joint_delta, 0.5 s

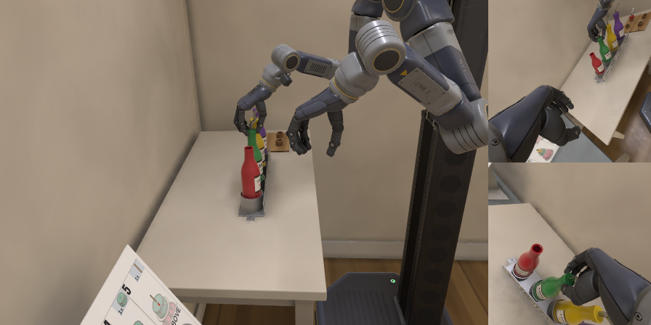R joints -11 13 -24 99 -8 -75 20, 458 1 219, 1 0 -100, 96 27 1, 20, tips 15 30 123, 22 65 126, 3 67 125, -13 58 121, -28 60 109. L joints -63 -37 115 116 74 -102 -46, 288 395 334, 0 0 -100, -87 49 0, 37, tips 15 -20 124, 21 -73 126, 4 -73 126, -12 -73 122, -27 -75 109. Torso joints 780. Base. Camera 348 1149 675, 11 -89 -44, -99 -9 -7

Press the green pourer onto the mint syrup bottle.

R499510502511505478498486t502521493i499485495m501490497r500500500l500500500 L501500500500500500500501t500500500i500499500m500500500r500500500l500500500 B500500500
